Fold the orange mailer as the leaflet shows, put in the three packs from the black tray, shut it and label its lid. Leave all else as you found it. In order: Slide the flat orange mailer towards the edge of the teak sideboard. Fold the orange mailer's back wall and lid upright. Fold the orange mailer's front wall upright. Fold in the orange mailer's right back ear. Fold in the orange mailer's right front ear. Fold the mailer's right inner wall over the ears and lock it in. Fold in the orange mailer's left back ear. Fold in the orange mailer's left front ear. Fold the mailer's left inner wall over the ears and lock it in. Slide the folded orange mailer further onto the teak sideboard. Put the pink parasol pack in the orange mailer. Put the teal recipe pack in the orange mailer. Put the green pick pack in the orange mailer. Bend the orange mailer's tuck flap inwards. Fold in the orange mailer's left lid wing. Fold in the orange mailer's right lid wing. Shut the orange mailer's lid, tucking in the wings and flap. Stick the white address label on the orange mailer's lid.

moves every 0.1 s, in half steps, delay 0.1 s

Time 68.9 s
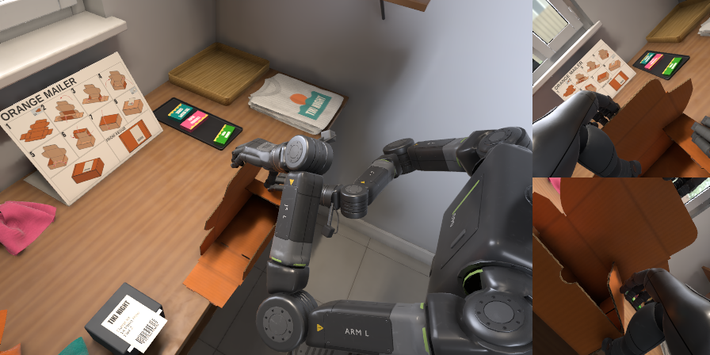C547 R534695415464583542417451526068t515506624i520592625m504587625r488583622l473585609e626674446 L511653397486598515569520430069t515495625i521411626m504411626r488411622l474413610e528659311

hold
hold
hold
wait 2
L504496498
L506496498i500502500
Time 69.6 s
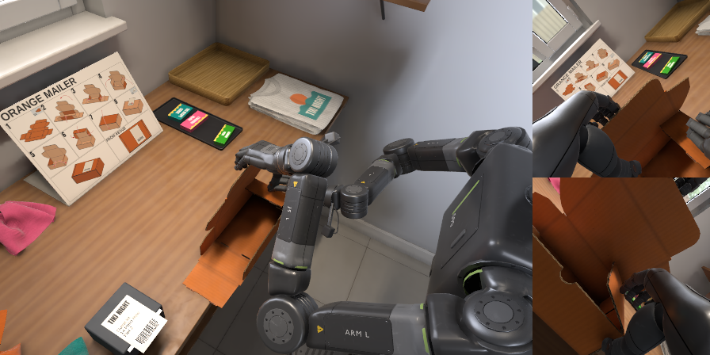C547 R534695415464583542417451526068t515506624i520592625m504587625r488583622l473585609e626674446 L513653396487598514569520430069t515495625i521411626m504411626r488411622l474413610e528659311

hold
hold
hold
R500512500510502494500
R498516496522506490500
R496520494528510486500
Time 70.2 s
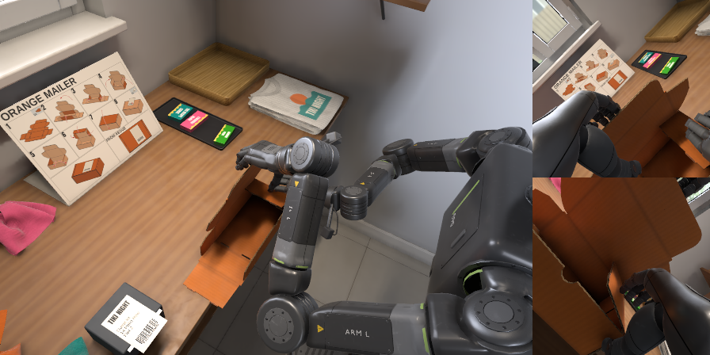C547 R534695415465583544417451525069t515506624i520592625m504587625r488583622l473585609e625675446 L513653396486598514569520430068t515495625i521412625m504411626r488411622l474413610e528659311

R498520494530510484500 Li500500499
R498522494530510486500e464504472 Li500499500
R498520496528508486500
R500512502518496482500
R504504508508482478500 Li500501500
